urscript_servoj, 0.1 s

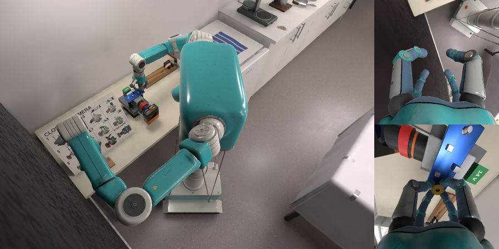R joints 20 52 -33 117 53 -96 114, 365 -315 989, 4 0 -100, 39 -92 2, 18, tips 0 -14 122, 17 0 123, 0 18 123, -15 0 122. L joints 75 68 -52 104 -82 104 -54, 443 300 1261, 0 0 -100, -29 -96 0, 53, tips 0 33 123, 33 0 123, 0 -33 123, -33 0 123. Torso joints 641. Base. Camera 137 676 2064, -4 -56 -83, -100 1 4
servoj([0.3545, 0.9021, -0.5733, 2.0376, 0.9248, -1.6837, 1.9901]) # right
rq_move(218) # right
set_thumb([0.000, -0.014, 0.122]) # right
set_index([0.017, 0.000, 0.123]) # right
set_middle([0.000, 0.018, 0.123]) # right
set_ring([-0.015, 0.000, 0.122]) # right
servoj([1.3048, 1.1816, -0.9097, 1.8159, -1.4351, 1.8163, -0.9364]) # left
rq_move(148) # left
set_thumb([0.000, 0.033, 0.123]) # left
set_index([0.033, 0.000, 0.123]) # left
set_middle([0.000, -0.033, 0.123]) # left
set_ring([-0.033, 0.000, 0.123]) # left
set_torso([0.641])
set_base([0.000, 0.000, 0.0000])

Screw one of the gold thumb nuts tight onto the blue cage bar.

servoj([0.3164, 0.8159, -0.4936, 2.0338, 0.8527, -1.7826, 2.4090]) # right
rq_move(247) # right
set_thumb([0.000, 0.000, 0.114]) # right
set_index([-0.004, 0.001, 0.110]) # right
set_middle([0.000, -0.004, 0.110]) # right
set_ring([0.006, 0.001, 0.110]) # right
servoj([1.3042, 1.1837, -0.9087, 1.8190, -1.4342, 1.8159, -0.9352]) # left
set_index([0.032, 0.000, 0.123]) # left
set_base([0.000, 0.000, -0.0004])
